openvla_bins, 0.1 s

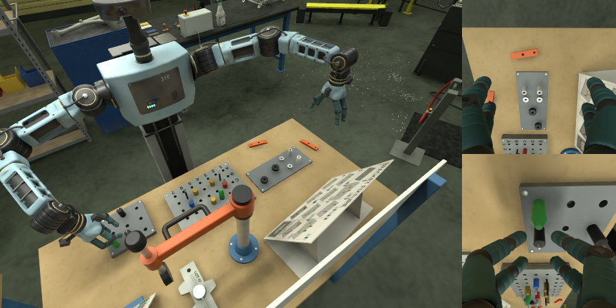R -408 274 803, 34 47 81, -54 -61 58, 29, tips 19 -22 131, 19 22 131, -19 22 131, -19 -23 131. L 393 -172 950, 5 67 74, 54 61 -58, 112, tips 19 66 131, 19 -66 131, -19 -66 131, -19 66 131. Base. Camera 862, -5 -67 -74

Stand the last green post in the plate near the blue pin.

128 132 134 128 128 128 65 128 128 128 128 128 128 128 128 128 128 128 128 128 128 128 128 128 128 255 128 128 128 128 128 128 128 128 128 128 128 128 128 128 128
